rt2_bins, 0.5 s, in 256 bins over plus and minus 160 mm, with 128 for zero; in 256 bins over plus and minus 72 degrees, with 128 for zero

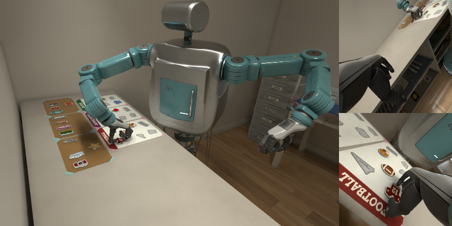R 374 -156 -1, 1 0 -100, -92 39 0, 27, tips 16 18 106, 16 75 108, 6 45 63. L 273 459 132, 0 0 -100, -77 64 0, 28, tips 16 -17 107, 16 -76 107, 6 -44 75. Base. Camera 983 429 535, -80 -44 -41, -51 86 7

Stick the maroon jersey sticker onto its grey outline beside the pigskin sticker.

0 130 127 137 128 128 128 166 127 124 129 127 133 130 128 127 132 128 128 128 128 128 128 180 128 128 128 128 128 128 128 128 128 128 128 128
